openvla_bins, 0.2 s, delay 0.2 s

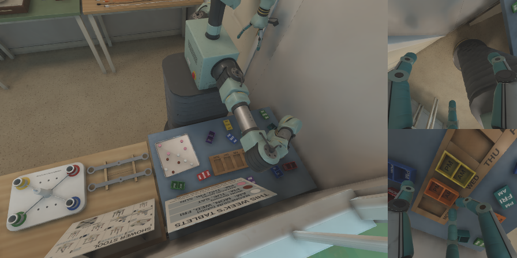R 413 96 1001, -7 47 88, -31 -85 43, 63, tips 0 -87 145, 14 8 147, -13 8 147. L 352 -542 1070, -8 47 88, 30 85 -42, 142, tips 0 82 147, 71 -41 147, -71 -41 147. Base. Camera 959, 7 -47 -88

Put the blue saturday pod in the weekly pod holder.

136 152 123 129 124 121 110 128 128 128 128 128 128 128 128 128 128 128 128 128 128 128 255 128 128 128 128 128 128 128 128 128 128 128 128
